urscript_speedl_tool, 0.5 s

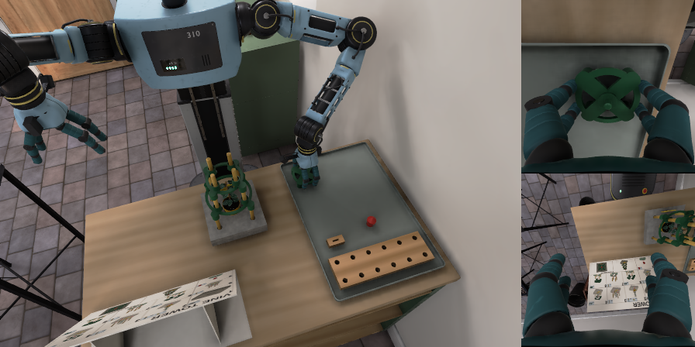R -440 505 453, 0 100 0, 99 0 16, 112, tips 19 -66 131, 19 66 131, -19 66 131, -19 -66 131. L 99 925 662, 0 100 0, -27 0 96, 76, tips 19 46 131, 19 -46 131, -19 -47 131, -19 46 131. Base. Camera 951, -5 81 59, 100 6 0

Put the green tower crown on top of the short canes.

speedl(in_tool([0.000, 0.000, 0.000, 0.00, 0.00, 0.00]), a=5) # right
rq_move(0) # right
set_thumb([0.000, 0.000, 0.000]) # right
set_index([0.000, 0.000, 0.000]) # right
set_middle([0.000, 0.000, 0.000]) # right
set_ring([0.000, 0.000, 0.000]) # right
speedl(in_tool([0.003, 0.000, -0.057, 0.00, 0.00, 0.00]), a=5) # left
rq_move(121) # left
set_thumb([-0.001, -0.010, 0.000]) # left
set_index([0.000, 0.014, 0.000]) # left
set_middle([0.000, 0.013, 0.000]) # left
set_ring([0.000, -0.015, 0.000]) # left
set_base([0.000, 0.000, 0.000])
